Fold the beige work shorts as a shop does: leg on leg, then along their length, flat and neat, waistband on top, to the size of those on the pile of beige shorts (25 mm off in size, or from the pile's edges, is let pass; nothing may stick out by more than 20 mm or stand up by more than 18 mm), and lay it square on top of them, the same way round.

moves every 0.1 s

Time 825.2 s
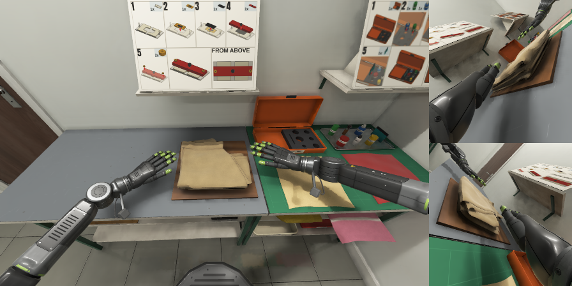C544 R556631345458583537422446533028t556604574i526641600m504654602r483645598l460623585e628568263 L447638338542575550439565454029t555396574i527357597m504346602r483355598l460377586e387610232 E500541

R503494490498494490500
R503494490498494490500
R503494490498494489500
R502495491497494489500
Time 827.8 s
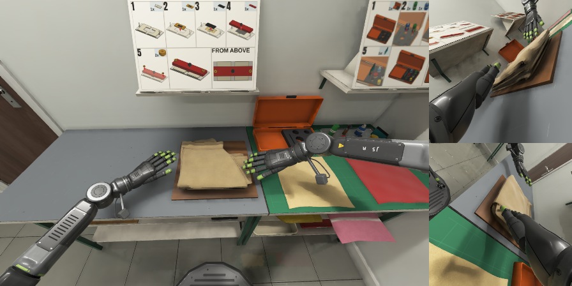C544 R556630336501598522400500502028t556604574i526641600m504654602r483645598l460623585e622546276 L447638338542575550439565454029t555396574i527357597m504346602r483355598l460377586e387610232 E500541

R498503500495500500500
R498503500496500500500
R499504500
R500505499499500500500
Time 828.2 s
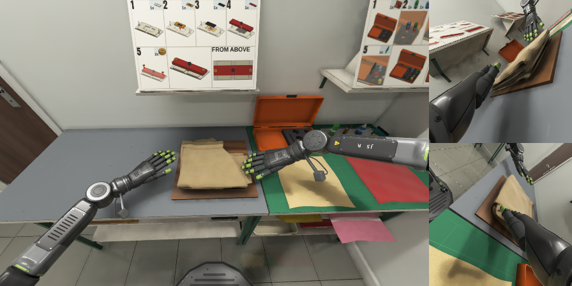C544 R555632336501599516400500502028t556604574i526641600m504654602r483645598l460623585e621547277 L447638338543575550439565454029t555396574i527357597m504346602r483355598l460377586e387610231 E500541

R500506499
R500505499
R500505500
R500505500
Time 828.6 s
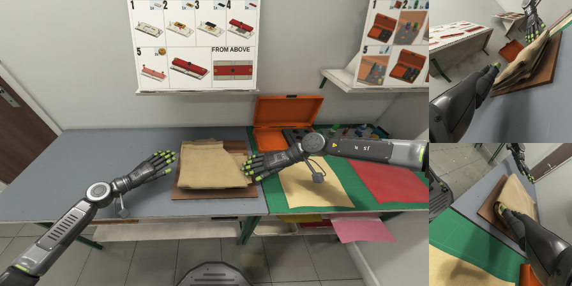C544 R556634336501599516400500502028t556604574i526641600m504654602r483645598l460623585e620548278 L447638338542575550439565454029t555396574i527357597m504346602r483355598l460377586e387610232 E500541

R500506500
R500506499
R500506499i501503496
R500499500i501503496
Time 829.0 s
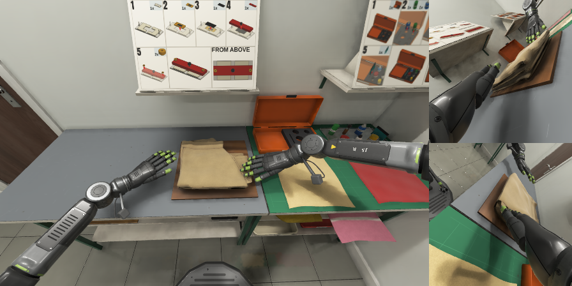C544 R555636336499599516400499502029t556604574i526642598m504655601r483645598l460623585e620550279 L447638338542575550439565454029t555396574i527357597m504346602r483355598l460377586e387610232 E500541

Ri501503495m501498501
Ri501502496
Ri501502495
R500499499i501502495m500498502
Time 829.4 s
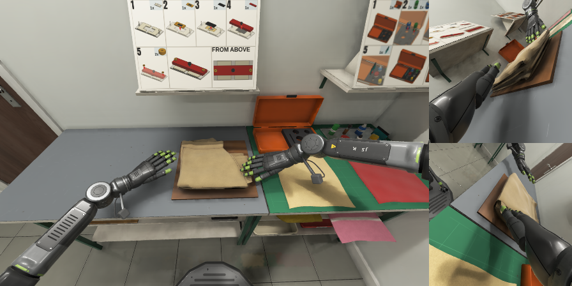C544 R555635336500599516400500502030t556604574i527644597m504654601r483645598l460623585e620549278 L447638338543575550439565454029t555396574i527357597m504346602r483355598l460377586e387610232 E500541

Ri501503493
Ri500500499
Ri500500501
Ri499498505m501498503
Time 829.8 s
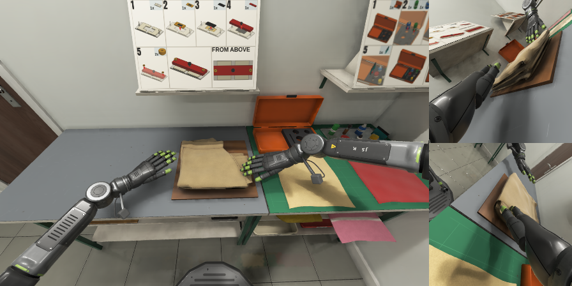C544 R555635336500599516400500502030t556604574i527645593m504654601r483645598l460623585e620549278 L447638338543575550439565454029t555396574i527357597m504346602r483355598l460377586e387610232 E500541

Ri500499502
Ri500498503
R500501499
R500502499
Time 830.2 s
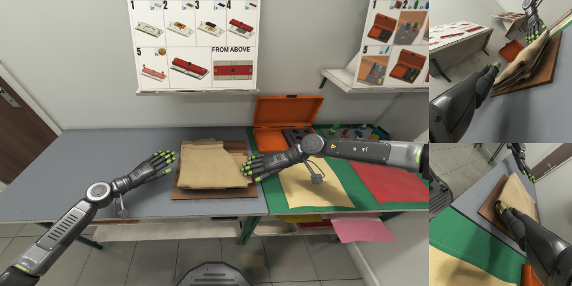C544 R555636336500599516400500502030t556604574i527644596m504653602r483645598l460623585e620549278 L447638338543575550439565454029t555396574i527357597m504346602r483355598l460377586e387610232 E500541

R501503500
R501503499
Rm501498503
R500502497i499499501
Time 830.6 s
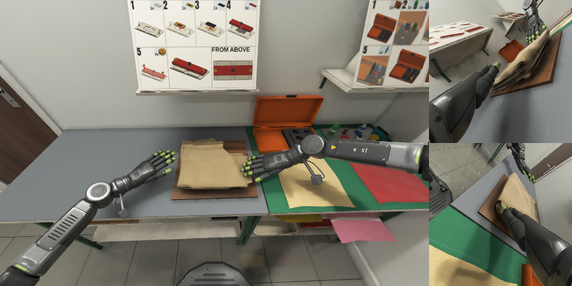C544 R555636336499599516400499502030t556604574i527644596m504654601r483645598l460623585e620550278 L447638338542575550439565454029t555396574i527357597m504346602r483355598l460377586e387610232 E500541

R500501496
R500501495
R501501494i501499502
R501501494m503497504
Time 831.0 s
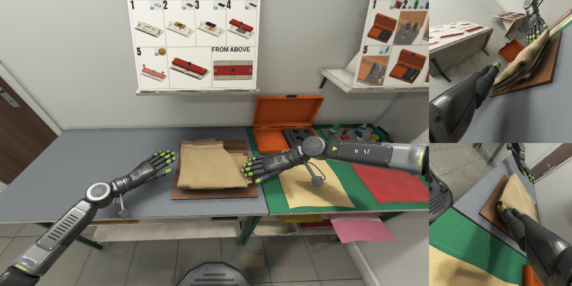C544 R555636335499599516400499503030t556604574i526644596m503654601r483645598l460623585e621549277 L447638338543575550439565454029t555396574i527357597m504346602r483355598l460377586e387610232 E500541

R501501494
R501501495m504497503
R501502495m504496503
R501502496i502499500
